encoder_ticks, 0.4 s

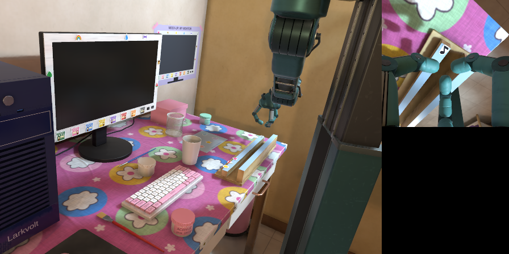R joints 102 47 51 40 -93 98, 37 -545 95, 0 0 -100, -96 28 0, 19, tips 0 -19 136, 15 9 136, -15 9 136. Torso joints 647. Base. Camera 188 798 548, 14 -92 -36, -98 -19 11
3208,2583,2625,2503,985,3167,19,0,-19,136,15,9,136,-15,9,136,647,0,0,2048

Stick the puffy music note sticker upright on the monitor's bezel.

3208,2584,2635,2503,977,3174,21,0,-19,136,16,10,137,-16,10,137,626,0,0,2048
